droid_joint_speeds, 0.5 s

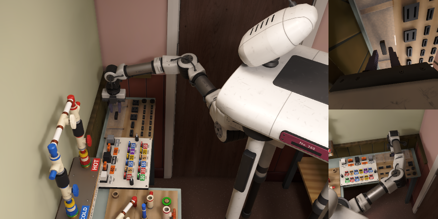R joints 38 98 -108 72 -76 75 88, 862 -38 63, 0 1 -100, -83 -56 0, 30. Torso joints 618. Base. Camera -33 845 1156, 42 -62 -66, -82 -57 1

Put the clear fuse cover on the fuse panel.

[-0.01, -0.05, -0.04, -0.01, -0.03, -0.05, 0.02, 0.81, 0.000, 0.000, 0.000, 0.000]
